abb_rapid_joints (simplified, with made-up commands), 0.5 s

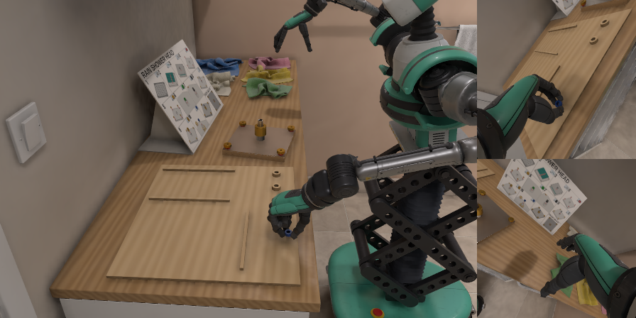R joints 75 99 -35 131 -88 80 -143, 400 -328 239, 0 0 -100, 100 0 0, 96, tips 15 -12 123, 21 106 124, 4 106 125, -13 107 122, -28 104 102. L joints 67 107 -73 107 122 -42 -43, 419 465 36, 3 -3 -100, -87 48 -4, 9, tips 15 -35 124, 24 -58 125, 6 -58 125, -10 -40 58, -21 -40 52. Torso joints 212. Base. Camera 446 1185 625, 10 -87 -49, -100 -10 -3
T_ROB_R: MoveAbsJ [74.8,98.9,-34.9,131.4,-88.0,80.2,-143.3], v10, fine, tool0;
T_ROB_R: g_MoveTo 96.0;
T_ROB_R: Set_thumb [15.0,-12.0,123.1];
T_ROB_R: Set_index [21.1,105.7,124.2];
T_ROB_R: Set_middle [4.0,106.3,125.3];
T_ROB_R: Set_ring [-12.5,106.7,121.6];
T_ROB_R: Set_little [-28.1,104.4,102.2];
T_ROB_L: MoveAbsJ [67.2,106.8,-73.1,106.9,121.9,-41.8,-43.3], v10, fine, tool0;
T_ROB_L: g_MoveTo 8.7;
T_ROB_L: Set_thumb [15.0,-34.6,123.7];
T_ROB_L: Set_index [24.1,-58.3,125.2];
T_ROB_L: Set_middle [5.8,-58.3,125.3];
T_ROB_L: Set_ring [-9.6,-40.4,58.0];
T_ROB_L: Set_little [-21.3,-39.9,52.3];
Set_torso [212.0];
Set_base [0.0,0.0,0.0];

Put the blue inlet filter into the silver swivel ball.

T_ROB_L: MoveAbsJ [66.6,106.2,-60.6,116.9,111.4,-47.0,-22.5], v200, fine, tool0;
T_ROB_L: g_MoveTo 0.0;
T_ROB_L: Set_thumb [15.9,-44.6,120.5];
T_ROB_L: Set_index [22.9,-52.6,123.3];
T_ROB_L: Set_middle [5.6,-53.3,123.1];
T_ROB_L: Set_ring [-10.6,-41.4,57.0];
T_ROB_L: Set_little [-21.6,-41.7,50.6];
